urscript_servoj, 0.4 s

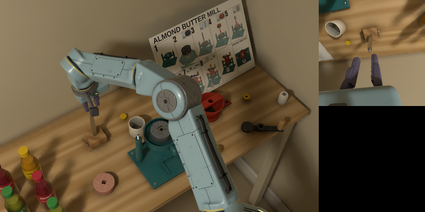R joints 13 49 41 69 -57 86 -1, 675 82 1002, 0 -1 -100, -7 100 -1, 27. Torso joints 507. Base. Camera -136 358 2062, 51 -35 -79, -55 -83 1
servoj([0.2190, 0.8580, 0.7138, 1.2118, -0.9926, 1.5064, -0.0227])
rq_move(158)
set_torso([0.507])
set_base([0.000, 0.000, 0.0000])

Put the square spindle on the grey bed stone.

servoj([0.2084, 0.8921, 0.7085, 1.2086, -0.9939, 1.4670, 0.0324])
set_base([0.000, 0.000, -0.0001])
